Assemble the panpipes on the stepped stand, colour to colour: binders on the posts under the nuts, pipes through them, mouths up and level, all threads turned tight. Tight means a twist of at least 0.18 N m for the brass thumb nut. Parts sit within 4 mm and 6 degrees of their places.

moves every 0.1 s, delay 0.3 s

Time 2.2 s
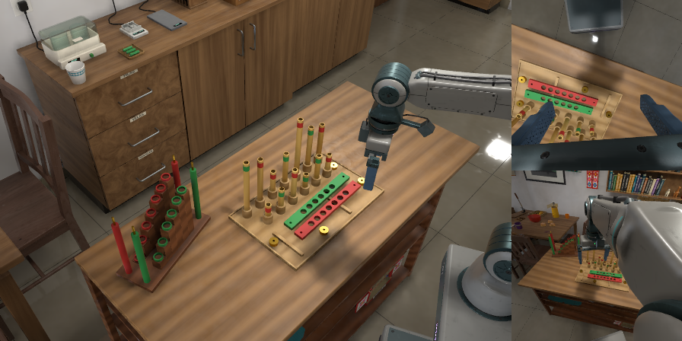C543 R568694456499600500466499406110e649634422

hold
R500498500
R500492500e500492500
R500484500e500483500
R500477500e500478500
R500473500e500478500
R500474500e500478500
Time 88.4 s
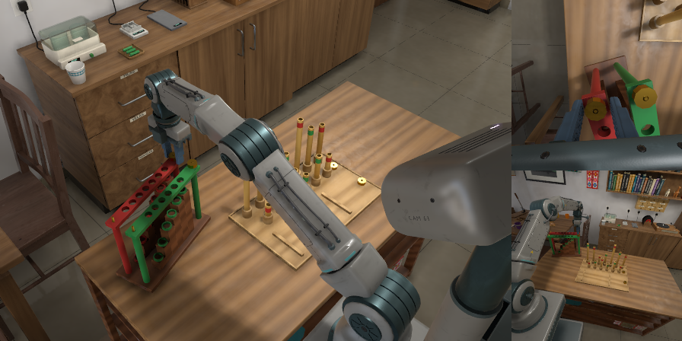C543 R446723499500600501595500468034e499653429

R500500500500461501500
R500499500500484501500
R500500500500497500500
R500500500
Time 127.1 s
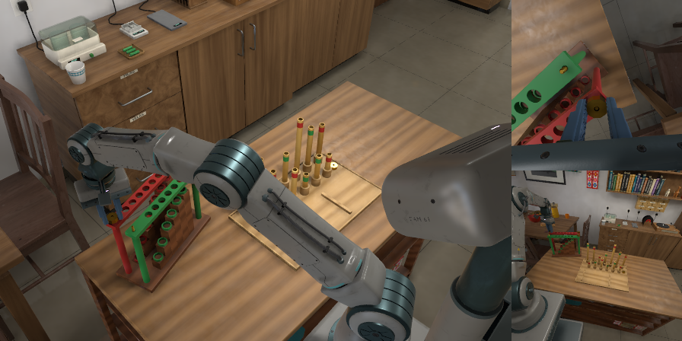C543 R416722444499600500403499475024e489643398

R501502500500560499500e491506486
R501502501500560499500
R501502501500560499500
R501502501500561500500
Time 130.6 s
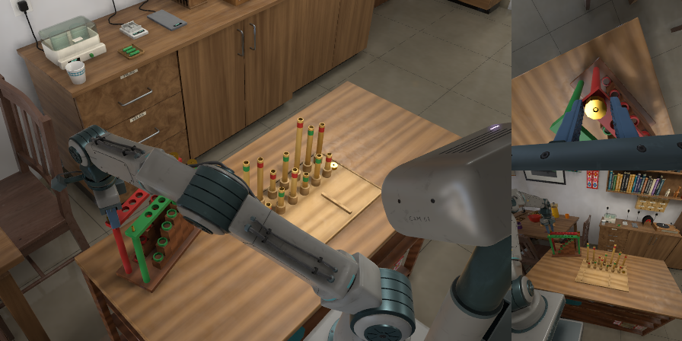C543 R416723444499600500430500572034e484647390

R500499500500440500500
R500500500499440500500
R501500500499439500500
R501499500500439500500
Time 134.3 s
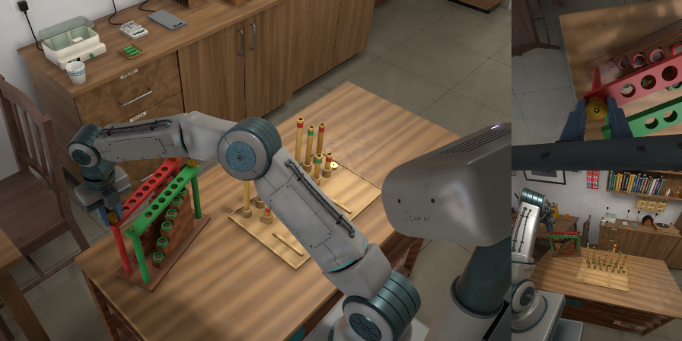C543 R416723444499600500587500549026e497644417

R501501501500561500500
R501501501500560499500
R501501501500560499500
R501501501500561499500
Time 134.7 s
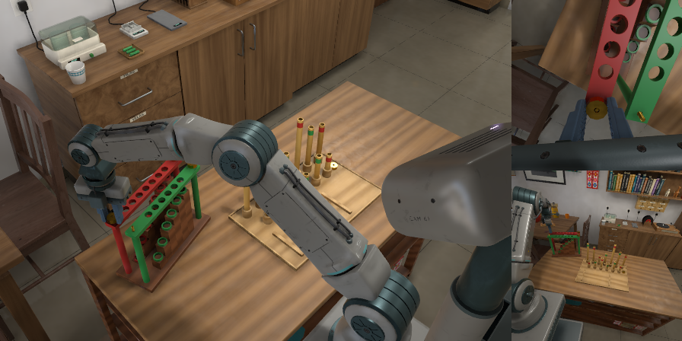C543 R416722444499600500588501453026e495643412

R501501501500561499500
R501501501500561499500
R501501501500561499500
R501501501500561499500
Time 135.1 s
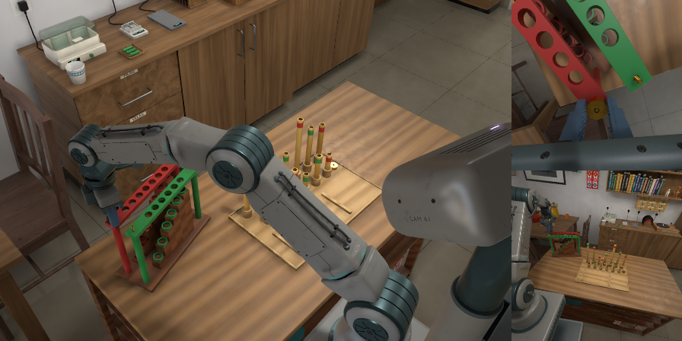C543 R416722444499600500531500405026e493643408

R501501501500560499500
R501501501500560499500
R501501501500561499500
R501502501500561499500
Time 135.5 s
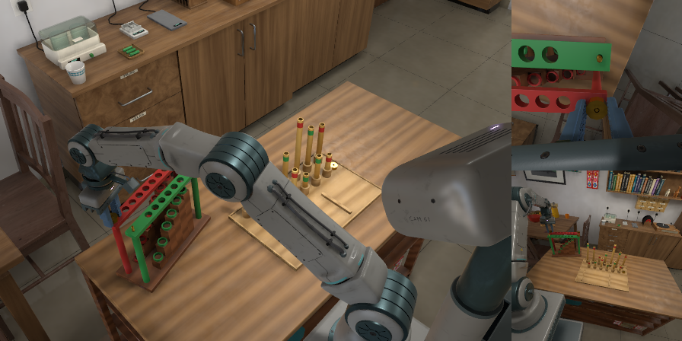C543 R416722444499600500446499416026e491643403

R501502501501560499500
R501502501501560499500e492504485
R501502501501561499500
R501502501500561499500
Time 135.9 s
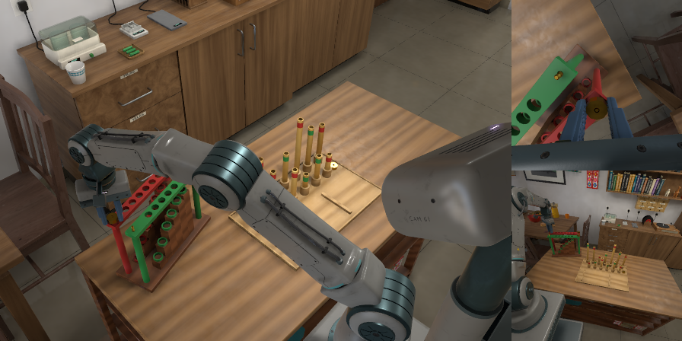C543 R416722444499600500401499488026e488643398

R501502501500561499500
R501502501500561499500
R502502501500560499500
R502502501500560499500
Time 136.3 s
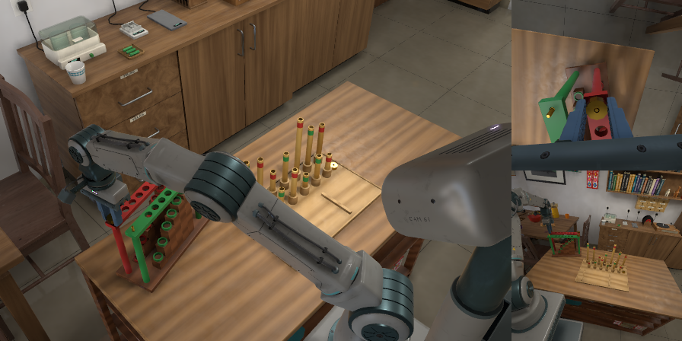C543 R416722444499600500436499577026e485645393

R502502501500561499500
R502502501500561499500
R502502501500560499500e490511487
R502502501500543499500
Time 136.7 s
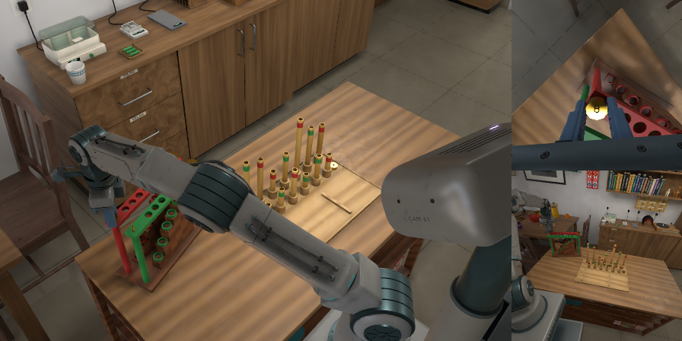C543 R415722444498600500519500598026e483647388

R501502501500519499500
hold
R501502501500500499500
R500500500500500500500
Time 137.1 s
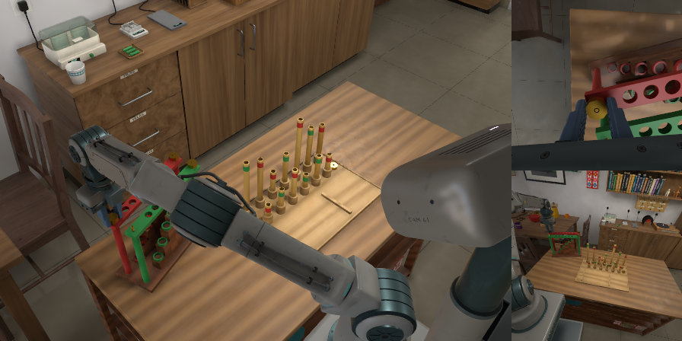C543 R415722444498600500563501578026e480650384

hold
hold
hold
hold
R500500501500500500510
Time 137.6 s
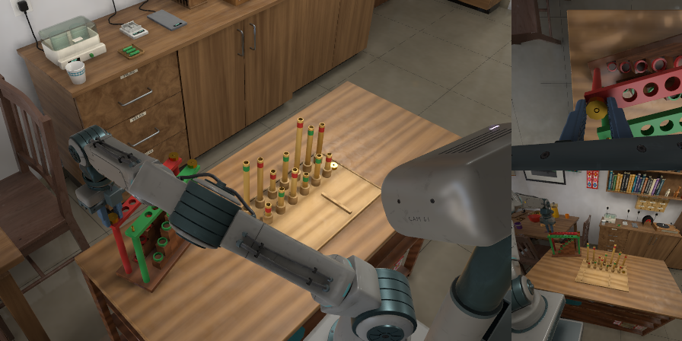C543 R415722444498600500564501577026e480650384

R500500501500500500508
hold
hold
R501501500500487499500
R502501500500464499500
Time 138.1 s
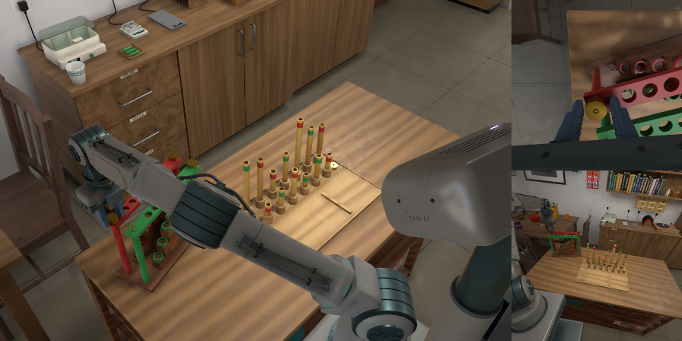C543 R415722444499600500564501577034e480651384

R501501501500447500500
R501500501500442501500
R501500500500441500500
R500500500500441500500
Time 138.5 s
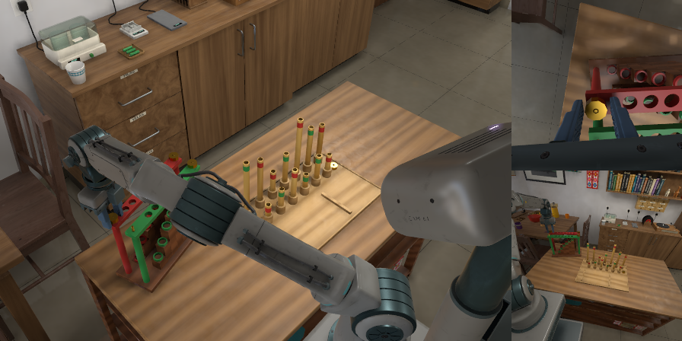C543 R416723445499600500524500597034e481649386

R499499500499441500500
R500500500499442500500
R501500500500442500500
R500499499500441500500
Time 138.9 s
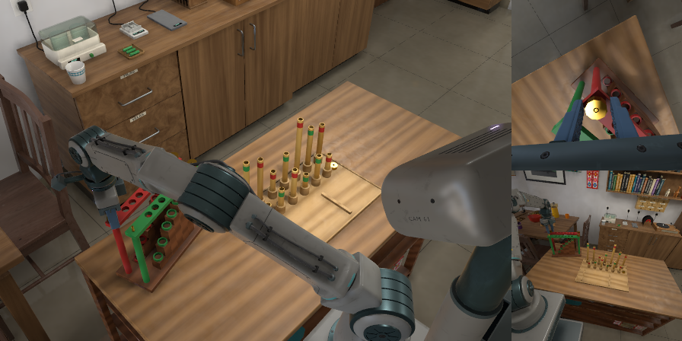C543 R416723445499600500434500575034e484646391

R500499500500441500500
R500500501499441500500
R500500500499441500500
R500500500500442500500
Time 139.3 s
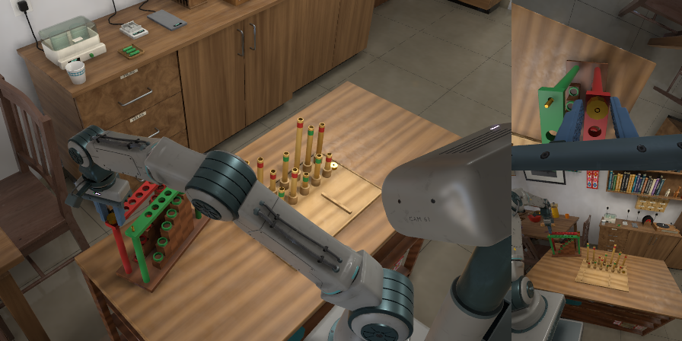C543 R416723444500600500400500500034e487644396

R500500500500442501500
R501500500500441500500
R501500500500441500500
R500500500500441500500
